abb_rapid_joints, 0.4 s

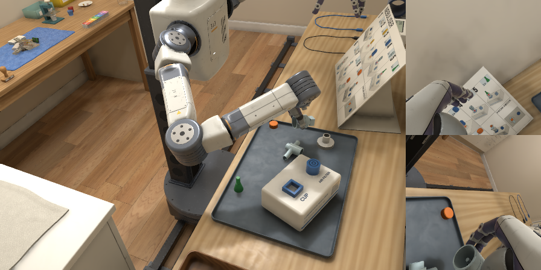R joints 58 56 -52 107 110 -82 -83, 465 -187 97, 25 16 -96, -55 84 0, 36, tips 15 19 124, 24 70 125, 7 70 125, -10 41 57, -22 41 51. L joints 121 19 -82 95 85 -97 76, 513 -3 371, 0 0 -100, -100 0 0, 96, tips 15 12 123, 21 -106 124, 4 -106 125, -13 -107 122, -28 -104 102. Torso joints 607. Camera 616 -1060 796, -38 66 -65, 90 41 -10
T_ROB_R: MoveAbsJ [57.9,56.0,-51.9,107.4,109.9,-82.3,-82.9], vmax, fine, tool0;
T_ROB_R: g_MoveTo 36.3;
T_ROB_R: Set_thumb [15.1,18.9,124.2];
T_ROB_R: Set_index [23.9,70.1,125.4];
T_ROB_R: Set_middle [6.6,70.5,125.0];
T_ROB_R: Set_ring [-9.6,41.4,56.7];
T_ROB_R: Set_little [-21.7,41.1,51.3];
T_ROB_L: MoveAbsJ [120.8,18.7,-81.7,94.9,84.6,-96.7,75.6], vmax, fine, tool0;
T_ROB_L: g_MoveTo 96.0;
T_ROB_L: Set_thumb [15.1,12.0,123.1];
T_ROB_L: Set_index [21.1,-105.7,124.2];
T_ROB_L: Set_middle [4.0,-106.2,125.3];
T_ROB_L: Set_ring [-12.5,-106.9,121.5];
T_ROB_L: Set_little [-28.1,-104.4,102.2];
Set_torso [606.9];

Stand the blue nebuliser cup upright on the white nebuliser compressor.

T_ROB_R: MoveAbsJ [63.4,60.0,-52.7,104.8,109.9,-83.0,-54.2], vmax, fine, tool0;
T_ROB_R: g_MoveTo 21.7;
T_ROB_R: Set_thumb [16.0,33.5,121.9];
T_ROB_R: Set_index [22.9,61.9,123.5];
T_ROB_R: Set_middle [6.1,63.1,122.5];
T_ROB_R: Set_ring [-10.6,42.3,55.7];
T_ROB_R: Set_little [-21.6,42.0,50.4];
